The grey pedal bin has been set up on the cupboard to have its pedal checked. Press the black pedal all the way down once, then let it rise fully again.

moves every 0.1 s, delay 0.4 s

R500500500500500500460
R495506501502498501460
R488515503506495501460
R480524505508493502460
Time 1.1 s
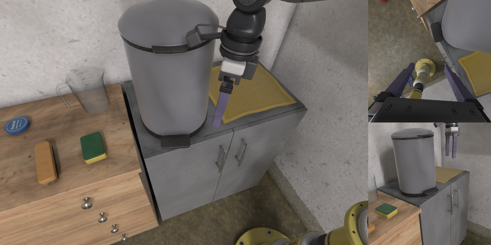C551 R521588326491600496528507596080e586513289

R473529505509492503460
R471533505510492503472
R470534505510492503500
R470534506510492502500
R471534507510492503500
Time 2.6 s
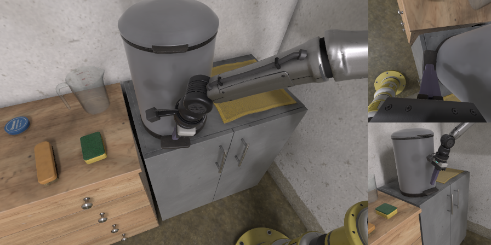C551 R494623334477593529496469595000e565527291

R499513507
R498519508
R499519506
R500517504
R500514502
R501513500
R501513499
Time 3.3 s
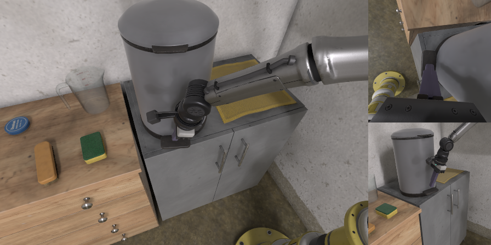C551 R493629336477593529496469595000e562531294

R501516499
R501521499
R501524499
R502526499
R502525499
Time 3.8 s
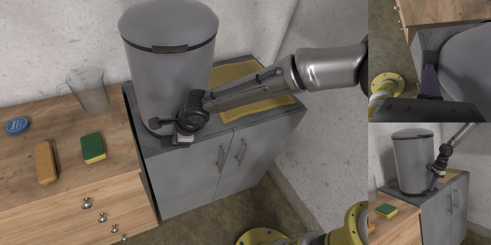C551 R493635337476592530496469595000e561533294

R503524499
R503520498
R503515498
hold
hold
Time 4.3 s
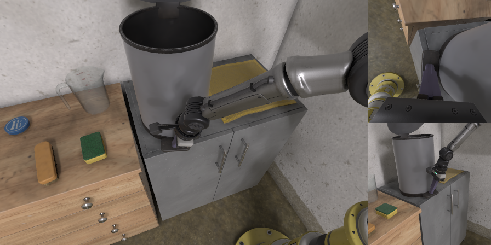C551 R493640337476592530496468595000e559536295

R503507498
R502501498
R502496498
R502492499
R500489500
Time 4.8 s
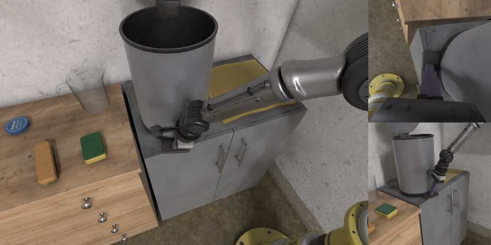C551 R493641337476592530496468595000e559537295

R500490500
R499490500
R499491501
R499491501
R500489500
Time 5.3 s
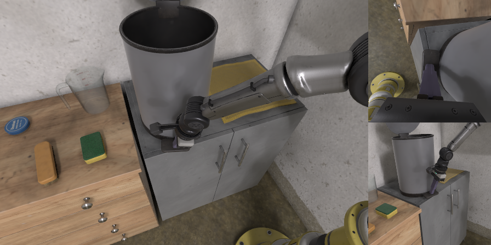C551 R493638337477593529496469595000e560534295

R500484497
R500478492500500500540
R500471486500500500540
R501467480500500500540
R502466476500500500540
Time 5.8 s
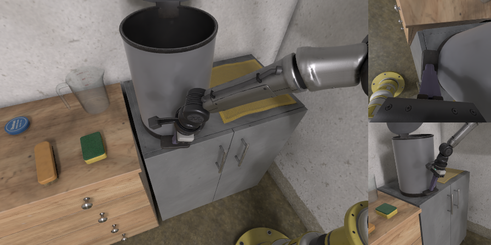C551 R493632337477593529496469595000e562531294

R502468475499500500540
R502474476499500500531
R502480478
R501487485
R500492491
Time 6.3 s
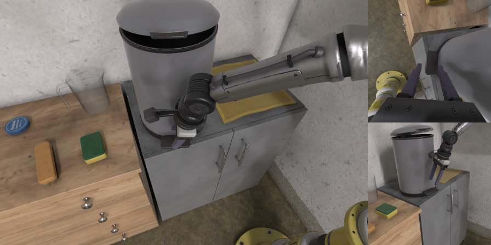C551 R494615327477593529496469595056e570522286

hold
R500499499
hold
hold
hold
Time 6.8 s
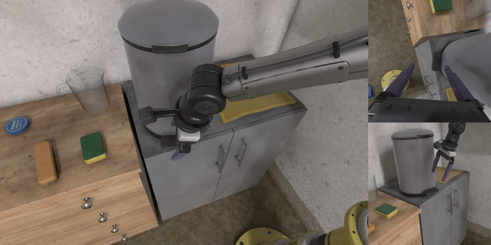C551 R495607318477593529496470595080e573519282

hold
hold
hold
hold
hold
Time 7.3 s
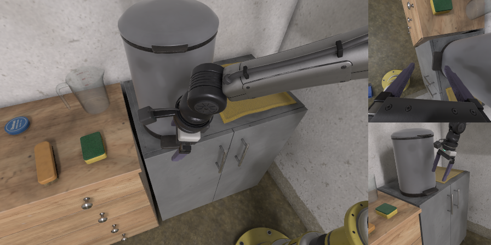C551 R495607318477593529496470595080e573519282

hold
hold
hold
hold
hold
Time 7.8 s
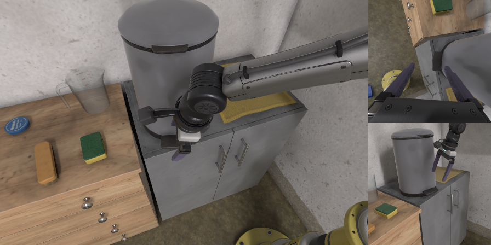C551 R495607318477593529496470595080e573519282

done
